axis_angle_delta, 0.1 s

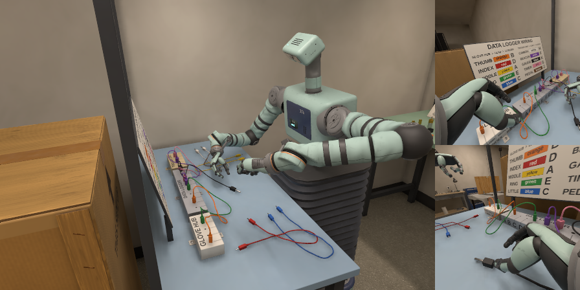R 421 -71 884, -36 68 -64, 88 47 0, 16, tips 12 19 105, 13 59 105, 6 36 63. L 442 242 1058, 0 -64 -77, -95 25 -21, 17, tips 13 -19 104, 12 -60 105, 5 -36 63. Base. Camera 761 1030 1535, -25 -88 -40, -95 29 -5

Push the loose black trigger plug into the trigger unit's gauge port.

right position: -0.2 0.3 -0.3; gripper: 1.6; thumb: 0.0 0.0 0.0; index: 0.0 0.0 0.0; middle: 0.0 0.0 0.0
left thumb: 0.0 0.0 0.0; index: 0.0 0.0 0.0; middle: 0.0 0.0 0.0
